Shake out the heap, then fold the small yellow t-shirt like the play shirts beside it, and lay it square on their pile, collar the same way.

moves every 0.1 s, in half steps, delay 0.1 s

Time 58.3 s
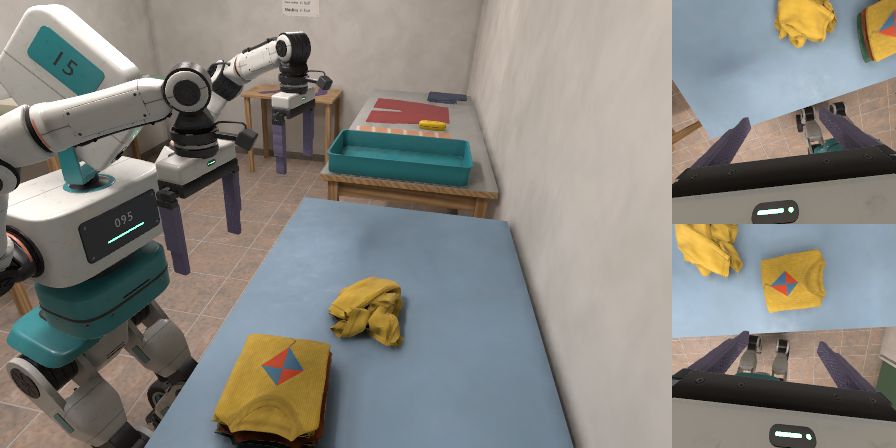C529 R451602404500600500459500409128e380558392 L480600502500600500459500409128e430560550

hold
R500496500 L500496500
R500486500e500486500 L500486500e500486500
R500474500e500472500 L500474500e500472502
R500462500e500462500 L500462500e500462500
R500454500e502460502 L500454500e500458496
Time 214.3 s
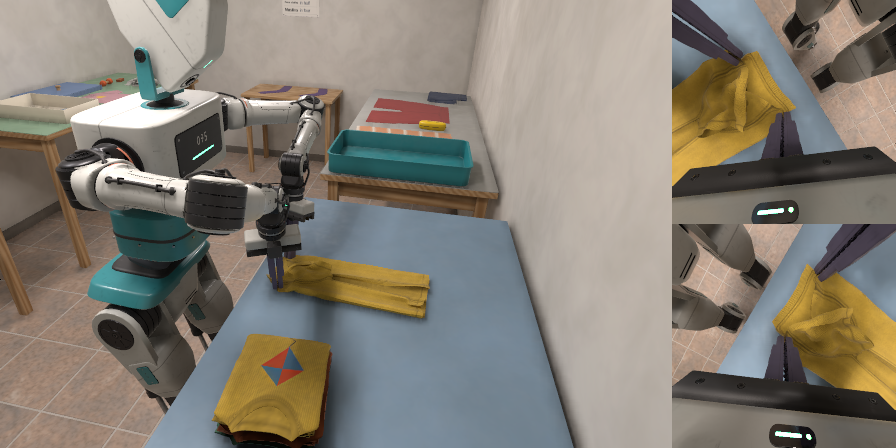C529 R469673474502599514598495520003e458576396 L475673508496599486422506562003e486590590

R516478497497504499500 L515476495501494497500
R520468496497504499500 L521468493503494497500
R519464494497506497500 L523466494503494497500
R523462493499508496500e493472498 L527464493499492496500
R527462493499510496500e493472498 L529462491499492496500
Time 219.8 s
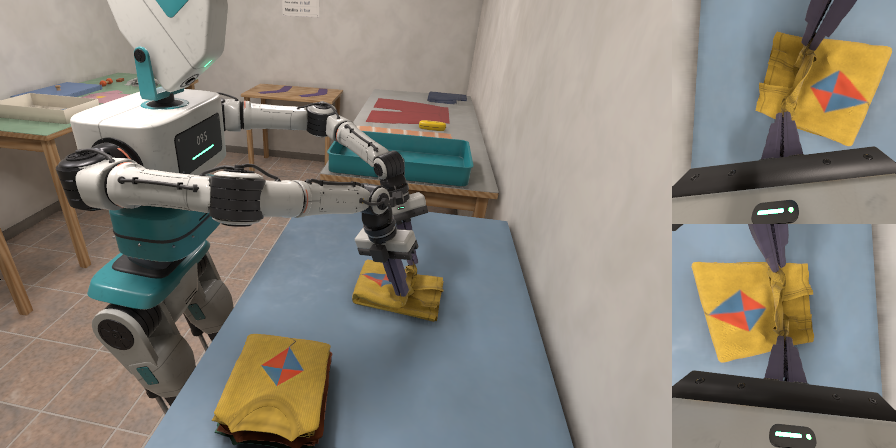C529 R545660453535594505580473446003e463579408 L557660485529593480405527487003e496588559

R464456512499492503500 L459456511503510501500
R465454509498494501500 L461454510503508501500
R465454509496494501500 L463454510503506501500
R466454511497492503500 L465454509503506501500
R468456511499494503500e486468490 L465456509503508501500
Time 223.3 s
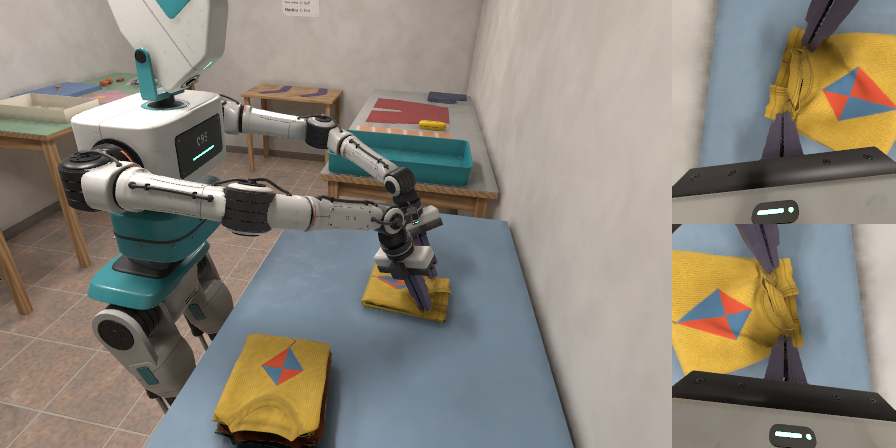C529 R561669449544590502574465442003e466587416 L571669481538590478408535482003e496594550

hold
R502504499 L502504499
R504506499500500500510 L504508499500500500510
R504506501501500502506 L506506498500500500507
R504504499500502500512 L506502498500498500513
R506502498 L506500500
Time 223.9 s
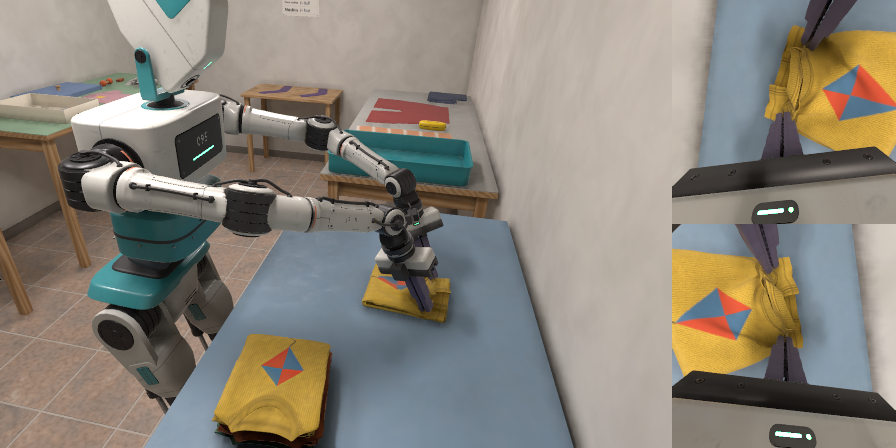C529 R562670448544590502574465442008e466589417 L572670481538590478408535482011e495595549

R507500496500500500515 L506500500500500500510
R507498496 L509500501
R507500496500500500507 L509500501500500500521
R509500495 L509500501
R508498493500500500503 L509498503500500500504
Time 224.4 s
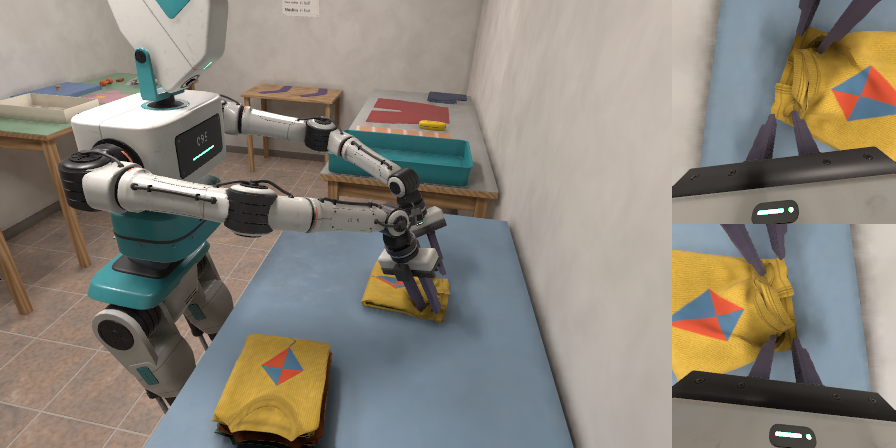C529 R563669447544590502574465442030e466589418 L574669481538590478408534481030e495595547

R512494492 L513494502
R516490491500500500503 L517490501
R513484489 L517484501
R509482489 L514480504
R506486492 L508486504
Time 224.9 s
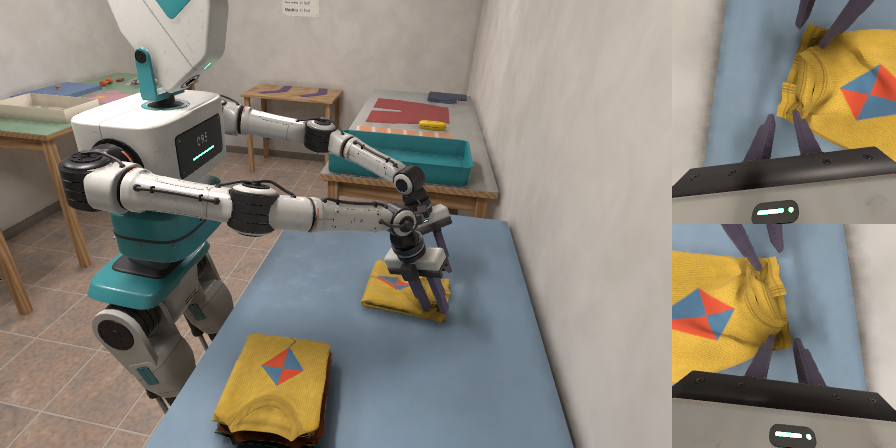C529 R566667445544590502574466442036e467590421 L578667482538590478408534481034e495595544

L503496501500500500503
hold
hold
hold
hold
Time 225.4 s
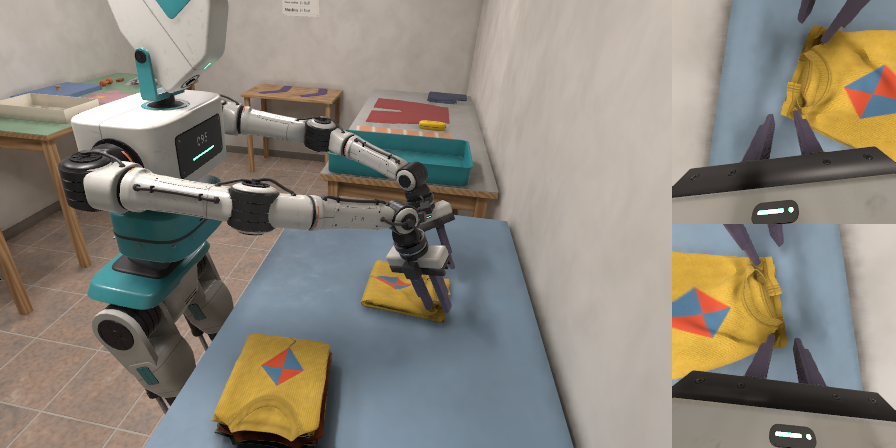C529 R567665444544590502574465442036e467590421 L579665482538590478408534481037e495594544

hold
R499490496506512500503 L501490504494488502500
R495480491512526498504 L501478510489478506503
R490474489515530499500 L498472513487474506500
R486476490515530499500e495470470 L494472515487472506500
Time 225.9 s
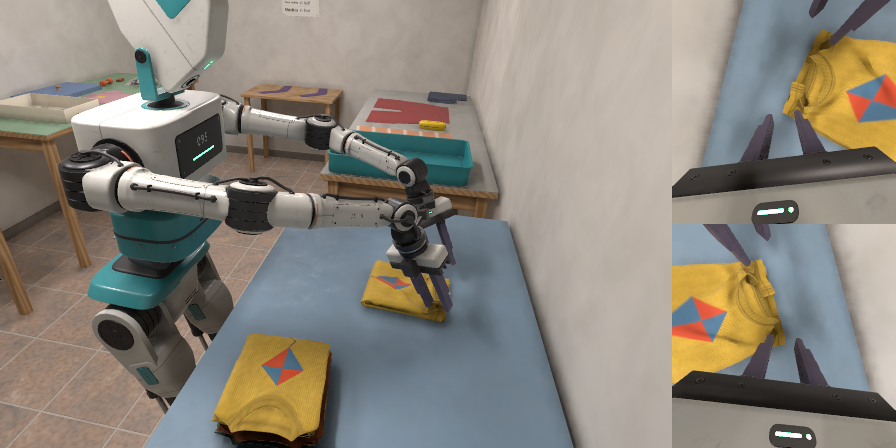C529 R566663443545589502566468432040e467588418 L579662483538590477410531470040e495593545

R487476492515530499500 L494472515487472506500
R485478492515530499504 L494474513488474508505
R485484494515530501500 L491484511488474508500
R486488496515530501500 L492488507487474506500
R487494500515530499500 L491494505487474506500
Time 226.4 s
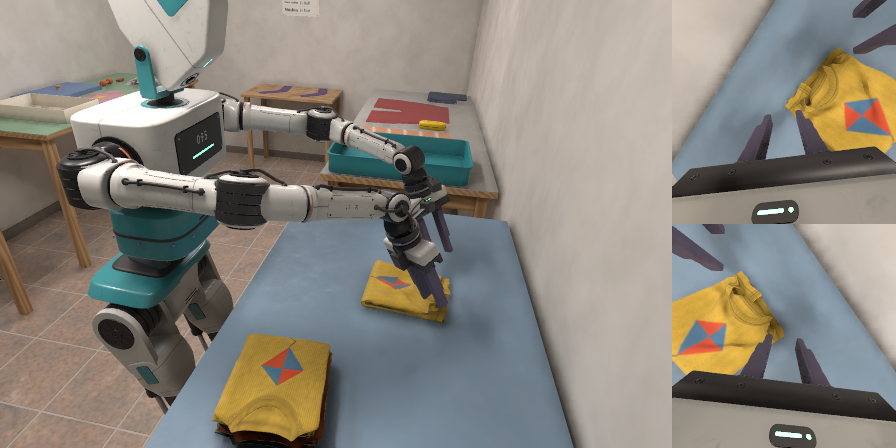C529 R562657441546589501543479412044e465581411 L577656487538589477419520444045e496589553

R490498501515530499500 L490498501487474506500
R490502503515530499500e497490497 L490502501488474508500e497494511
R492502502515530499500 L492502501488474508500
R490502503515530499500 L492500501487474506500
R490502501515530499500 L487502500487474506500
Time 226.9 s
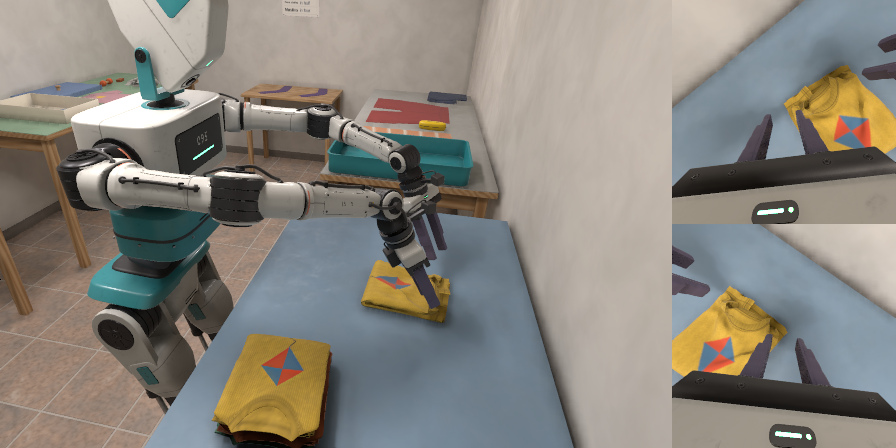C529 R560657441547588500515492401044e463579408 L574656487539589476435507424045e496589557

R490504503515530499500 L487506500488472508500
R491504505515530499500 L489506497488472508500
R491506505515530501500 L488508495487474506500
R492508507515530501500 L488510495487474506500
R490510509515530499500e501498502 L487512494487474506500
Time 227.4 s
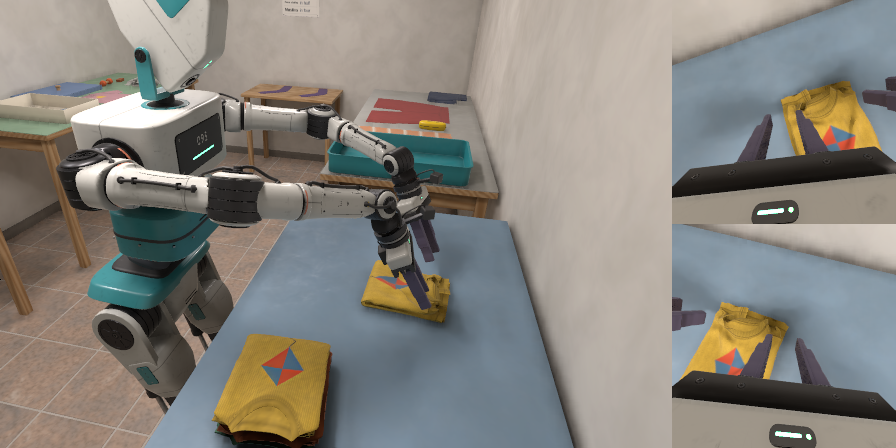C529 R557658442547588499486506401044e463578406 L571657486539589475457494410045e496590560

R492510509513528500500e502494508 L487512494487476506500
R495506504508518499500 L490508495493486504500
hold
R500500500 L499500498500500500500
hold
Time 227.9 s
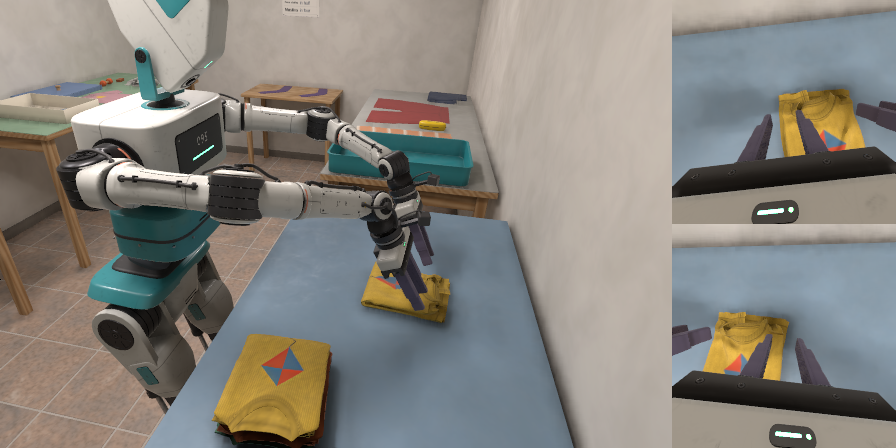C529 R556659444547588498470514406044e463578407 L569659485540588475471486405045e495591561

hold
hold
R502512506500500500497 L499512496500500500497
R502522512501500502496 L498524494499500503495
R503526516503500501500 L498528492
R504524513 L498524494e501504491
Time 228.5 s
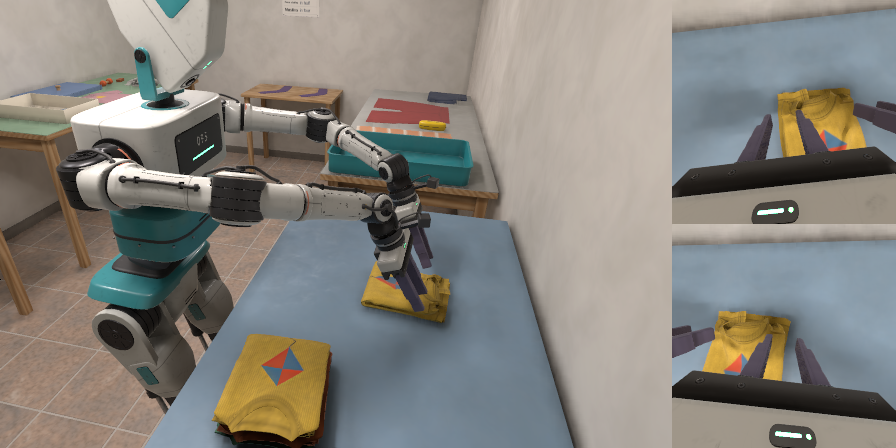C529 R556663446546589498470514406040e464581409 L568663484539589474471485406045e495594559

R503522510503500501497 L498522494499500503500
R502522506 L498520494
R503520503 L499522496
R505520503 L501518497
R504518501 L503516497
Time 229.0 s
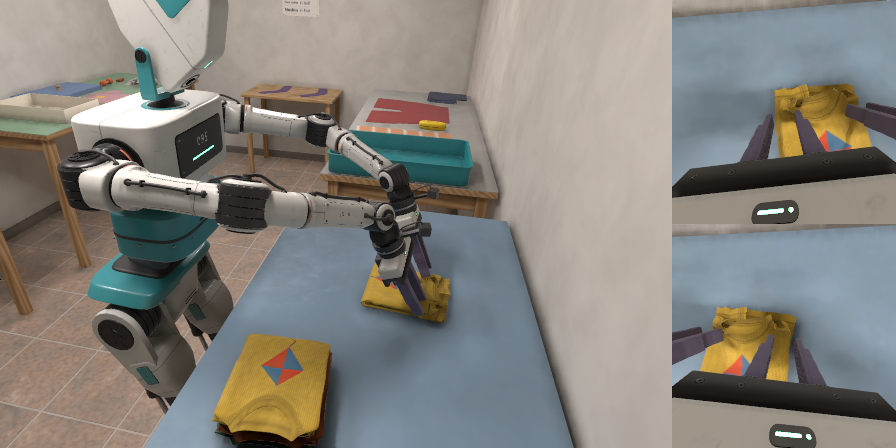C529 R557669448546589500470515406037e465585412 L568669483538589474471484406040e495596557

R504516501 L503518497500500500497
R506516498 L505516496
R506514500 L506514498
R504508499
hold
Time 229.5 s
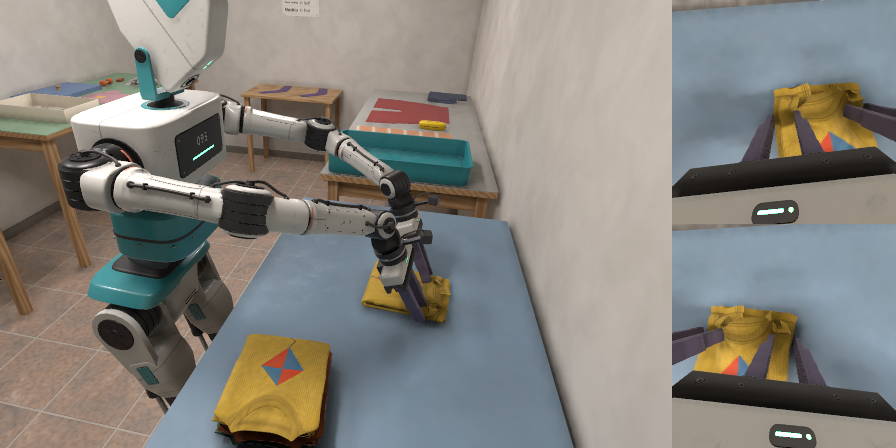C529 R558672448546589500470515406037e465588413 L569672482538589473471484406037e495598555

hold
hold
hold
R500506500498500501491 L502506499502500499490
R500506500498500501482 L502506499502500499490
R501506502 L499506498503500501490
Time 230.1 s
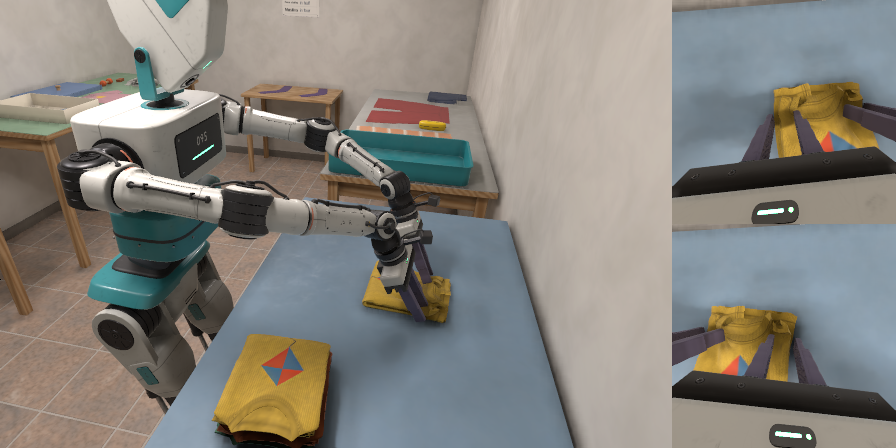C529 R558672448546589500470515406037e465588414 L569672482538589473470484406029e495598555

R501506504498500501474 L499506496503500501490
R502506506501500502500 L499506496500500500490
R501508504503500501493 L499508496496498501491
R502508506504500499494 L498508494495500504491
R501510508506500500500 L498508494495500504495
